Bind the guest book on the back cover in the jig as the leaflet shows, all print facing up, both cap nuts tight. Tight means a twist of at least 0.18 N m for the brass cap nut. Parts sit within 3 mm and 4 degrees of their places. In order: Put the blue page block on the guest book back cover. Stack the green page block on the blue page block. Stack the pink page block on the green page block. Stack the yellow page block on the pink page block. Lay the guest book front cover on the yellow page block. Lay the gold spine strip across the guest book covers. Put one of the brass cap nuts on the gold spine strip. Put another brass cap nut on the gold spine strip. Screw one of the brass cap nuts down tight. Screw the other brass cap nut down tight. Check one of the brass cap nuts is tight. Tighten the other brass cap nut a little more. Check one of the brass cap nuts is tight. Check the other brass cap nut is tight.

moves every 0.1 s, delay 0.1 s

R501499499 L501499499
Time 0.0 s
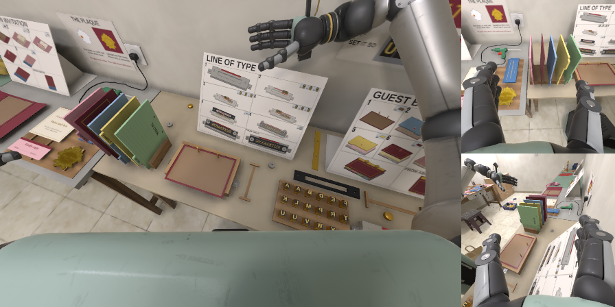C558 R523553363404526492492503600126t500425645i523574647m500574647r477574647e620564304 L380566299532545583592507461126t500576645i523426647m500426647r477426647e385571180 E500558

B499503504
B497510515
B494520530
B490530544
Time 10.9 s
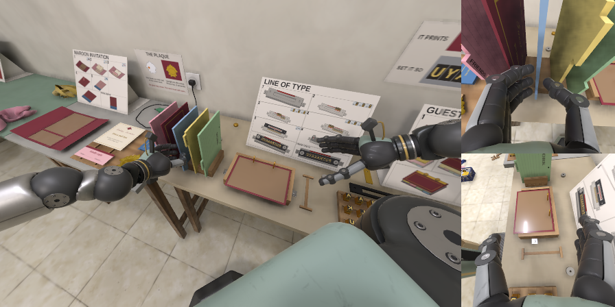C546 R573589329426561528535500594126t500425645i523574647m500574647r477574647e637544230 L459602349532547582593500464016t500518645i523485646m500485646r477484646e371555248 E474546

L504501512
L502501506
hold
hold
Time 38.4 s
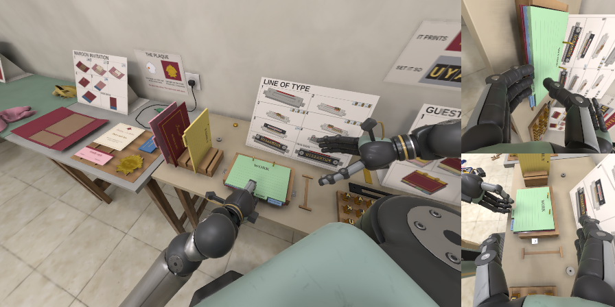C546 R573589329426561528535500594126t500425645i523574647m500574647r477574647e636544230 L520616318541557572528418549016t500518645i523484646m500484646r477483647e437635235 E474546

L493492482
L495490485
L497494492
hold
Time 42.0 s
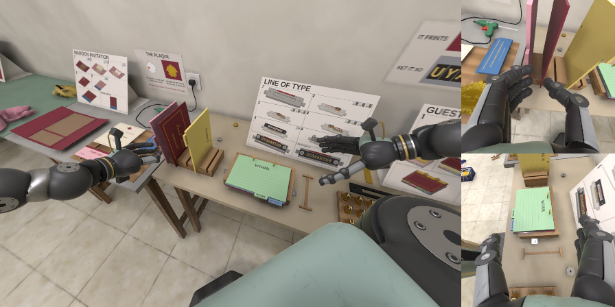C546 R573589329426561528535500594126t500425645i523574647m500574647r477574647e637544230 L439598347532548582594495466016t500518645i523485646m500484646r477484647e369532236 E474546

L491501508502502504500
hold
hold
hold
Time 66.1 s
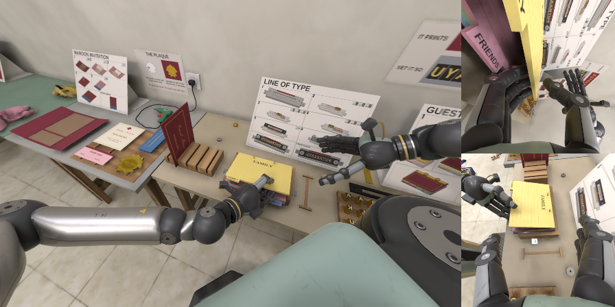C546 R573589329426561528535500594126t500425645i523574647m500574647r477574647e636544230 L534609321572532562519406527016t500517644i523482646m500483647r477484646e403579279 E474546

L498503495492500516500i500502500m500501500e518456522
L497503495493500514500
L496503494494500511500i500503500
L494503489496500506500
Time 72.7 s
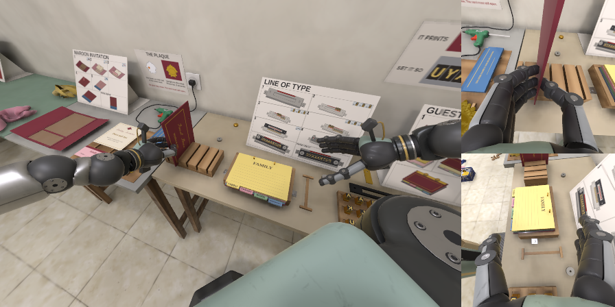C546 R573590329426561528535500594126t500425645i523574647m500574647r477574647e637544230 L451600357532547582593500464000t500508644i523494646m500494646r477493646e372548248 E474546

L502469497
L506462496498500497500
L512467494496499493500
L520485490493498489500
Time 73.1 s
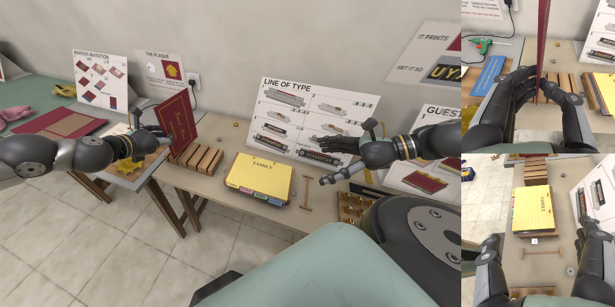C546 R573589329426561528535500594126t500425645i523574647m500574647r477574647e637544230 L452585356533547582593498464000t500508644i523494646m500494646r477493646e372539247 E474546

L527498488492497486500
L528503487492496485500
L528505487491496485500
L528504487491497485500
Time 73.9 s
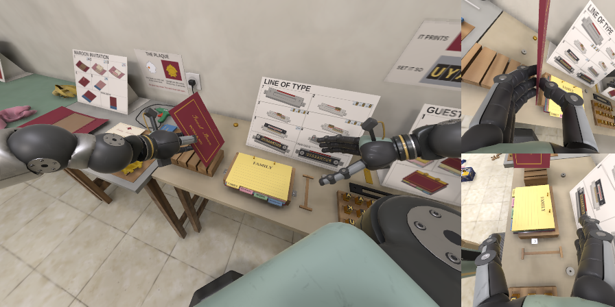C546 R573589329426561528535500594126t500425645i523574647m500574647r477574647e636544230 L475585346547551572585452479000t500508644i523494646m500493646r477493646e377539256 E474546

L528504487491497485500
L528504487491497485500
L528504487492497485500
L527505487492497485500
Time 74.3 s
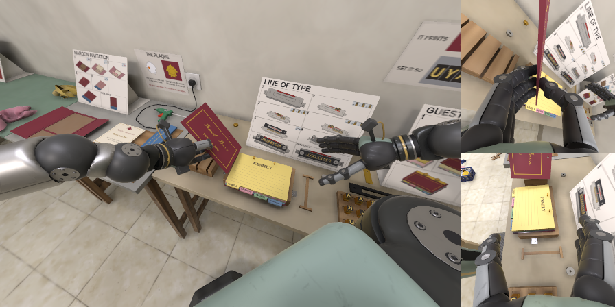C546 R573590329426561528535500594126t500425645i523574647m500574647r477574647e636544230 L488588341554549568573432491000t500508644i523494646m500493646r477493646e380544261 E474546

L527505487491497485500t500477487i500515493
L528505486491497485500
L528505486492497485500e509517511
L527504487492497485500
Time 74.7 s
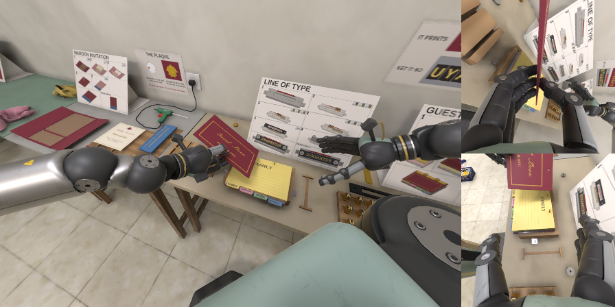C546 R573590329426561528535500594126t500425645i523574647m500574647r477574647e636544230 L500591335562545564555417505000t500508644i523494646m500493646r477493646e383551266 E474546

L527505487491497485500
L528505486491497484500
L527505486492497485500
L527505486492497485500
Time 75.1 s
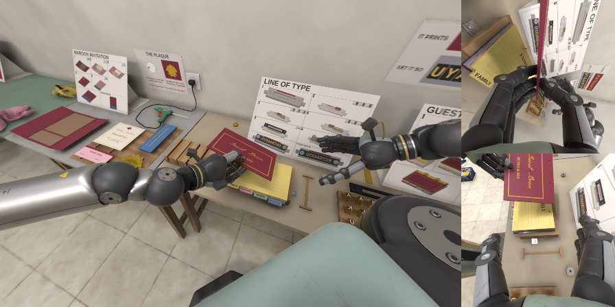C546 R573589329426561528535500594126t500425645i523574647m500574647r477574647e636544230 L514593329570538561532408521000t500508644i523494646m500493646r477493646e389563271 E474546

L524507488493497487500
L519512490494498490500
L512516493496499494500
L504519496499500497500
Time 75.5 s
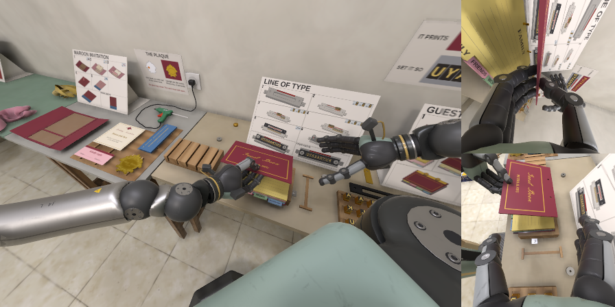C546 R573589329426561528535500594126t500425645i523574647m500574647r477574647e636544230 L524597325573532560515407532000t500508644i523494646m500493646r477493646e394575273 E474546

L501515498
L499506499
hold
hold
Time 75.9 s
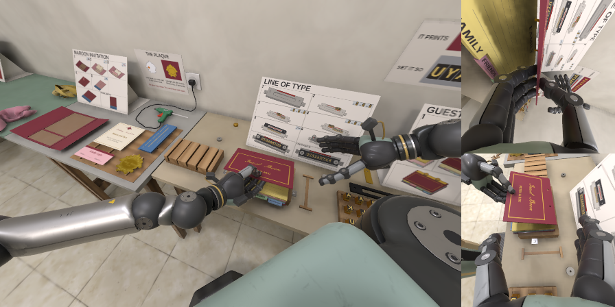C546 R573589329426561528535500594126t500425645i523574647m500574647r477574647e636544230 L525602325574531560513406533000t500508644i523494646m500493646r477493646e394580271 E474546

hold
L500503499501500500500
L500507499502500501500
L500505499
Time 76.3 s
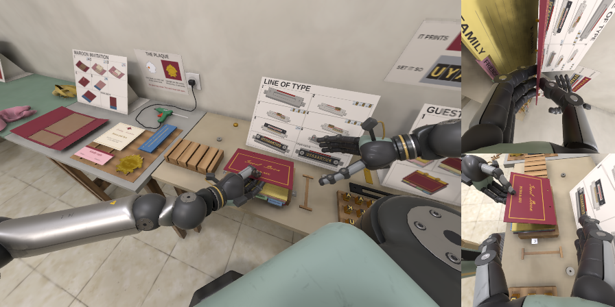C546 R573589329426561528535500594126t500425645i523574647m500574647r477574647e636544230 L525604325574531560513406532000t500508644i523494646m500493646r477493646e394580271 E474546

hold
hold
hold
L500501498500501499500
L500503498
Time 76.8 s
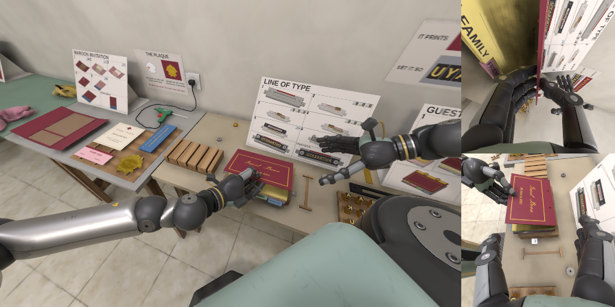C546 R573589329426561528535500594126t500425645i523574647m500574647r477574647e636544230 L525605325574531560514406531000t500508644i523494646m500493646r477493646e394582271 E474546

L499504498
L499503498501501500500
L500503498e500499500
L500503498
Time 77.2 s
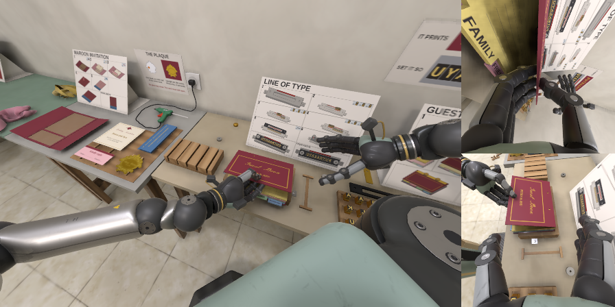C546 R573589329426561528535500594126t500425645i523574647m500574647r477574647e636544230 L525607325575530559514406531000t500508644i523494646m500493646r477493646e394583270 E474546

L499501499
L498502499
L499502499
L500502499
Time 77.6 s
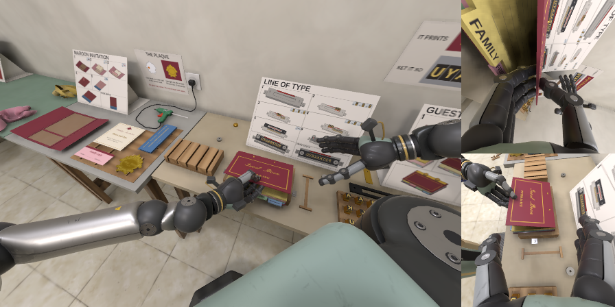C546 R573589329426561528535500594126t500425645i523574647m500574647r477574647e636544230 L525608325575530559514406531000t500508644i523494646m500493646r477493646e394583269 E474546

hold
L500499499
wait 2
L500498499t500488494i500508496m500508496r500507497
Lt500499500i500501500m500501500r500501500
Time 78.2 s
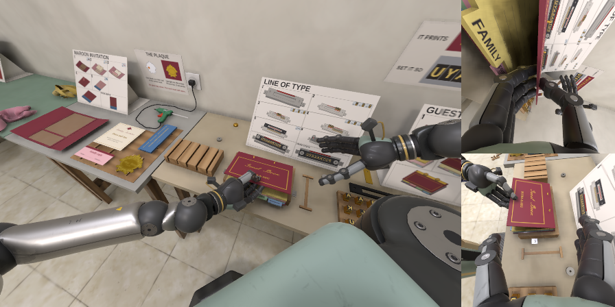C546 R573589329426561528535500594126t500425645i523574647m500574647r477574647e636544230 L525609325575530559514406531000t500508644i523494646m500493646r477493646e394584269 E474546

L500497499t500501500i500499500m500499500r500499500
L499497499
Lt500500499i500499499m500499499r500499499
L499498499500500500500t500501499
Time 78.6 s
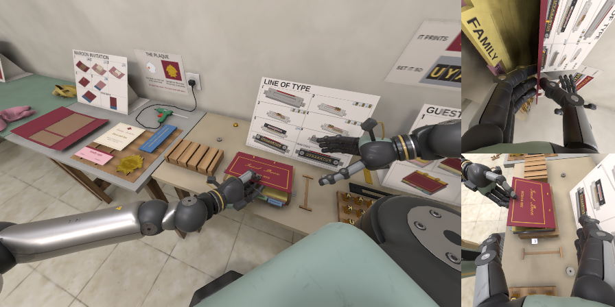C546 R573589329426561528535500594126t500425645i523574647m500574647r477574647e636544230 L525608325575530559514406531001t500510645i523492647m500492647r477492647e394583270 E474546

L500497499t500505500i500495500m500495500r500495500
Lt500508500i500491500m500492500r500493500
L500499498499500504500i500493500m500493500
L499500497498501508500t500504500i500496500m500496500
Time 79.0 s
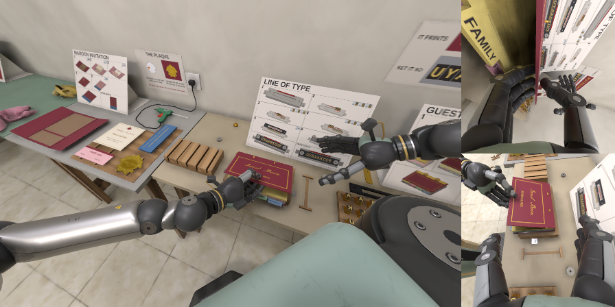C546 R573589329426561528535500594126t500425645i523574647m500574647r477574647e636544230 L525608325574531559515406531011t500515644i523486646m500486647r477486646e394581271 E474546

L499501496497501512500m500499500r500499500
L499502496496501514500
L498504495496501515500
L497505494496500514500i500501500
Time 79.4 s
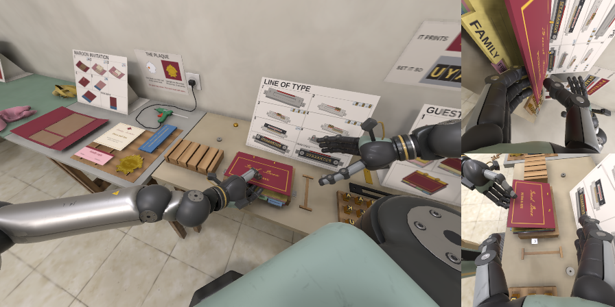C546 R573589329426561528535500594126t500425645i523574647m500574647r477574647e636544230 L525609324568547556532412535016t500518644i523483647m500484647r477484646e399569279 E474546

L495503490497500510500
L494502486498500506500
L494500483
L493497483
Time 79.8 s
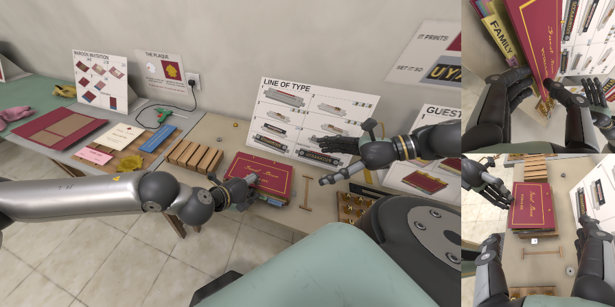C547 R573589329426561528535500594126t500425645i523574647m500574647r477574647e636544230 L523611320562557554542418538016t500518644i523484647m500484647r477484646e401563281 E474546

L488492483501501501500
L482488484502501502500e486483492
L469488495504502506500
L456491508507504509500
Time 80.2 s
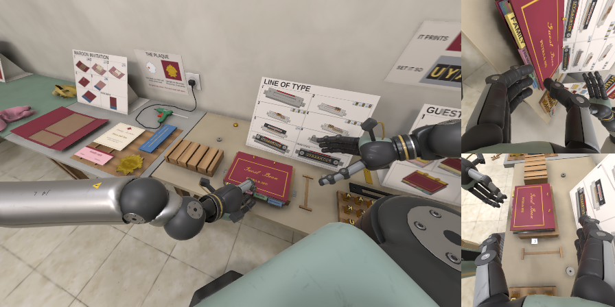C546 R573589329426561528535500594126t500425645i523574647m500574647r477574647e636544230 L518608313561558554544418537016t500518644i523484647m500484647r477484646e397558279 E474546

L449492515508505510500
L449492515508504510500
L451492515508504510500
L450493516508504510500
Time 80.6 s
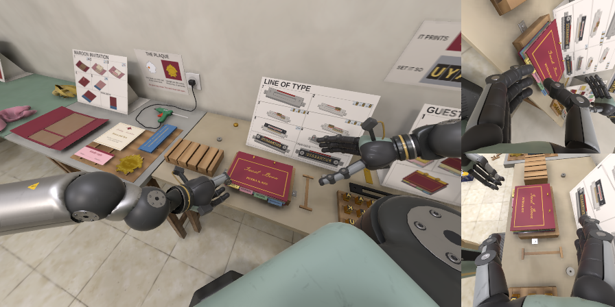C546 R573589329426561528535500594126t500425645i523574647m500574647r477574647e637544230 L497604318556560557558422525016t500518644i523484647m500484647r477484646e382553265 E474546

L449493516508504510500e475492462
L449493515509504511500e479492463
Re500503501 L450493515509505511500e482495465
L451494515508505510500e486497467
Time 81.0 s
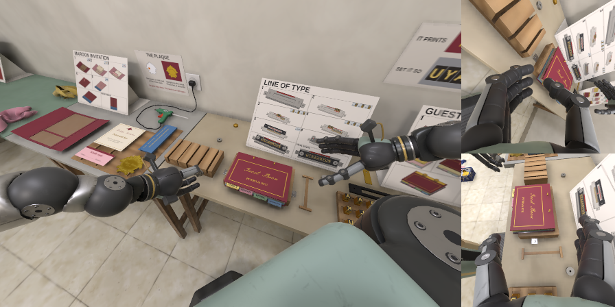C546 R573591329426561528535500594126t500425645i523574647m500574647r477574647e637545230 L472603327550560563572431509016t500518644i523484647m500484647r477484646e370551244 E474546

L453493514507504509500
L455492514507503509500
L466495510506502507500
L477496506504502505500
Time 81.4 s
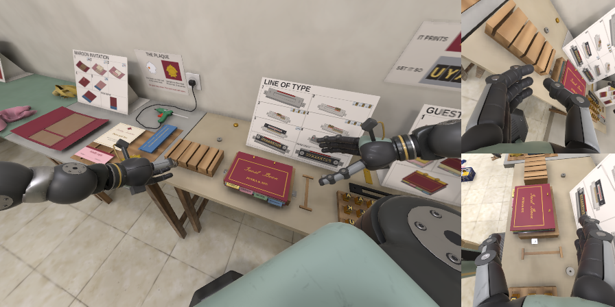C546 R573589329426561528535500594126t500425645i523574647m500574647r477574647e637545230 L454599333546560566580441498016t500518644i523484647m500484647r477484646e366549235 E474546

L488498503
hold
L500499499
hold
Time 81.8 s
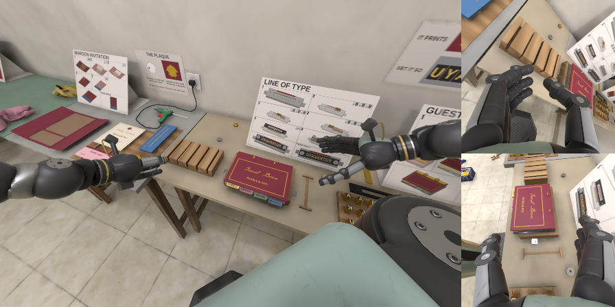C546 R573590329426561528535500594126t500425645i523574647m500574647r477574647e637545230 L448598335544560567583444495016t500518644i523484647m500484647r477484646e365549231 E474546

hold
R500497499 L500496499
R500492499e500493500 L500492499e500492500
R500487499e500486500 L500487499e500486500
R500482498e500483500 L500482499e500484500
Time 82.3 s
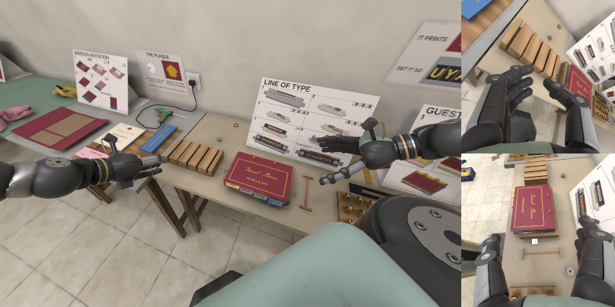C546 R573589329426561528535500594126t500425645i523574647m500574647r477574647e637544230 L448597335544560567583444495016t500518644i523484647m500484647r477484646e365548231 E474546

R500478499e500481500 L500479499e499481500
R499478499e500482500 L500478499e499480500
R499481499e501485501 L500481499e499482500
R500479499e501481500 L500479499e499481500
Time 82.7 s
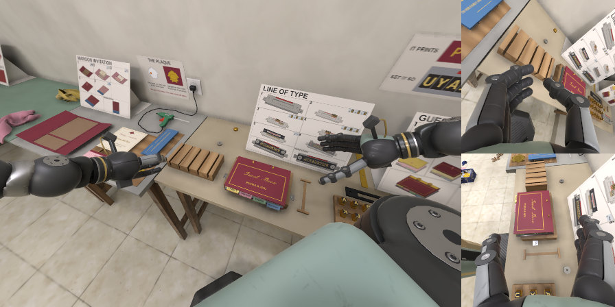C546 R573587329426562528535500594126t500425645i523574647m500574647r477574647e637543230 L448596335544559567583444495016t500518644i523484647m500484647r477484646e365546232 E474546

R500479499e500479500 L500479499e499480500
R500482498e500482500 L500482498e500483500
R500482498e500483500 L500482498e500483500
R500481499e500482500 L499481499e499482500
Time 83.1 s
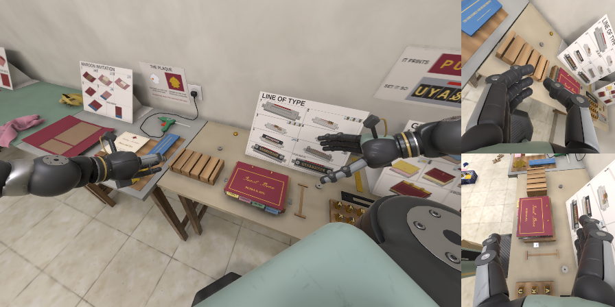C546 R573588329426561528535500594126t500425645i523574647m500574647r477574647e636543230 L448596335544560567583444495016t500518644i523484647m500484647r477484646e365546231 E474546

R500482499e500483501 L499483499e500483500
R499482499e500484501 L500483499e499483500
R499483499e501485501 L500483499e499484500
R500483499e501483501 L500482499e499483500
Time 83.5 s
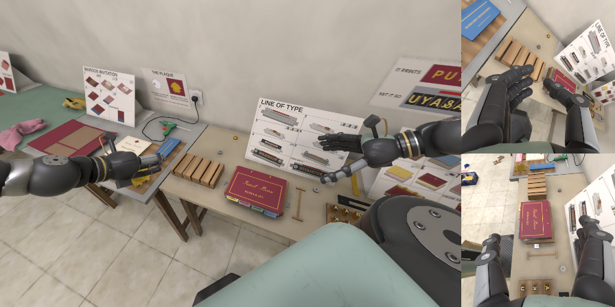C546 R573587329426561528535500594126t500425645i523574647m500574647r477574647e636544230 L448596335544560567583444495016t500518644i523484647m500484647r477484646e365547231 E474546

R500480499e500480500 L500480499e499480500
R500482498e500482500 L500482498e500483500
R500483498e500483500 L500483498e500484500
R500482499e500482500 L499482499e499483500
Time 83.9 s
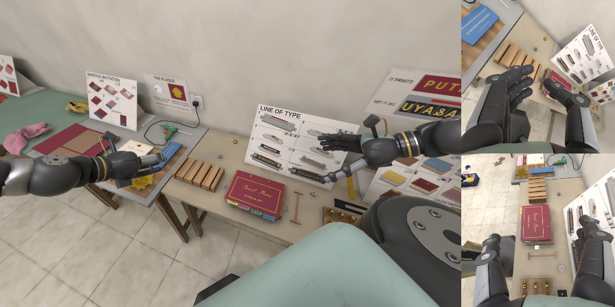C546 R573587329426562528535500594126t500425645i523574647m500574647r477574647e637544230 L448596335544560567583444495016t500518644i523484647m500484647r477484646e365547231 E474546

R500483499e501483500 L500484499e499484500
R500481499e501483501 L500481499e499482500
R499479498e500480500 L500478499e500480500
R500481498e500481500 L500481499e500481500
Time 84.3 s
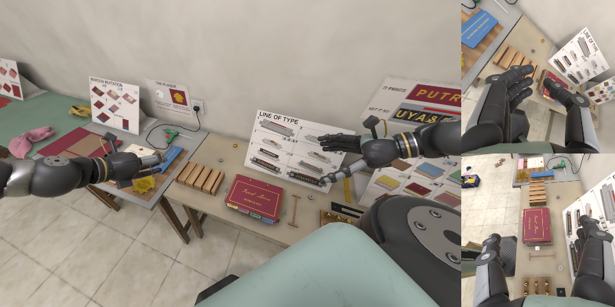C546 R573588329426561528535500594126t500425645i523574647m500574647r477574647e637544230 L448596335544560567583444495016t500518644i523484647m500484647r477484646e365548231 E474546

R500483498e500483500 L500484498e500483500
R500483499e500484501 L500483499e500484500
R500483499e500485501 L500483499e499484500
R499484499e501485501 L500484498e500485499
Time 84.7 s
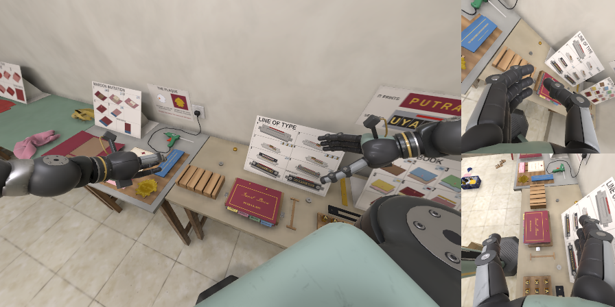C546 R573587329426562528535500594126t500425645i523574647m500574647r477574647e636544230 L448596335544560567583444495016t500518644i523484647m500484647r477484646e365547231 E474546

R499485499e501483501 L500485498e499484500
R500489498e500484501 L499489499e500486500
R500493499e501490500 L499493499e499492501
R500497499
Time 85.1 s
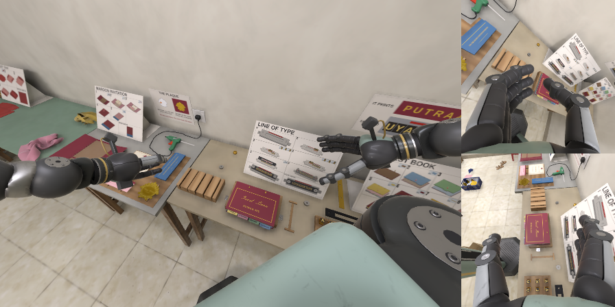C546 R573589329426561528535500594126t500425645i523574647m500574647r477574647e637544230 L448597335544560567583444495016t500518644i523484647m500484647r477484646e365548231 E474546

hold
hold
hold
hold
R503506497503498496500t500503500i500497500m500497500r500497500
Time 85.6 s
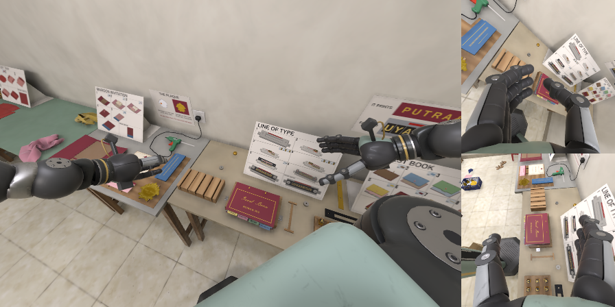C546 R573589329426561528535500594126t500425645i523574647m500574647r477574647e637544230 L448598335544560567583444495016t500518644i523484647m500484647r477484646e365548231 E474546

R507515496506495491500t500505500i500495500m500495500r500495500
R510523495508492486500
R513528494510490482500t500504500i500496500m500496500r500496500
R515532493512488479500t500503500i500496500m500496500r500496500
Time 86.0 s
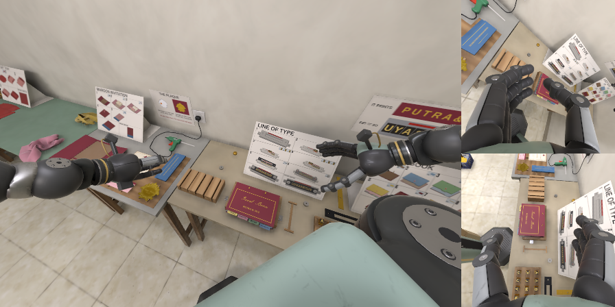C546 R577597328434570528526486596122t500429645i523569647m500569647r477569647e636541230 L448598335544560567583444495016t500518644i523484647m500484647r477484646e365548231 E474546

R515534492512488479500t500503500i500496500m500496500r500496500
R515535492512488479500t500503500i500496500m500496500r500496500
R517535493512487479500t500503500i500496500m500496500r500496500e500498500
R519535494510485480500i500496500m500496500r500496500e502500505
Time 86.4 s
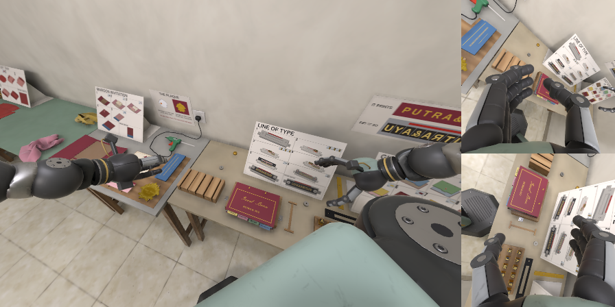C546 R585615325455583532496462593112t500433646i523563647m500563647r477563647e636536230 L448598335544560567583444495016t500518644i523484647m500484647r477484646e365548231 E474546

R521537495508483480500t500503499i500496499m500496499r500496499e504500510
R524538496506482481500t500503499i500496499m500496499r500496499
R526537497504481482500t500504500i500496500m500496500r500496500
R528536498501480483500t500504500i500495500m500495500r500495500
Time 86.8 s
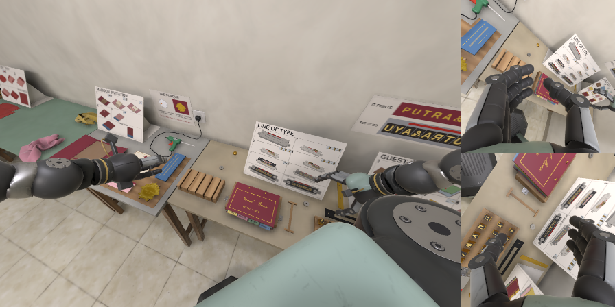C546 R595630324469590531464459584104t500437645i523558646m500558646r477558646e637536234 L448598335544560567583444495016t500518644i523484647m500484647r477484646e365548231 E474546

R530536499498479484500t500504500i500494500m500494500r500494500
R532536500496478486500t500504500
R532533501494478487500t500504500i500495500m500495500r500495500e506505542
R533533502492478487500t500504500i500494500m500494500r500494500e505507546
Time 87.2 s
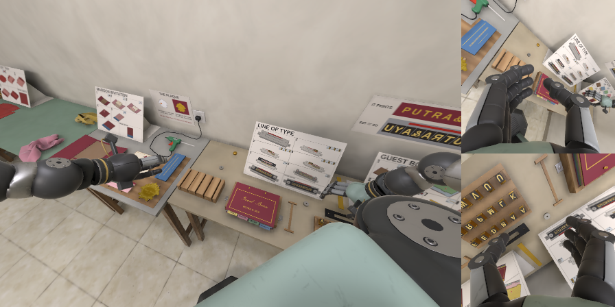C546 R608647324481596519431473568094t500441645i523552646m500552646r477552646e640535248 L448598335544560567583444495016t500518644i523484647m500484647r477484646e365548231 E474546

R532534502491478487500t500504500r500494500e503508548
R529534501492480488500t500505500i500495500m500495500r500495500e500510546
R525533501493483489500t500505500i500495500m500495500r500495500e499512539
R515528500496489493500t500505500i500495500m500495500r500495500
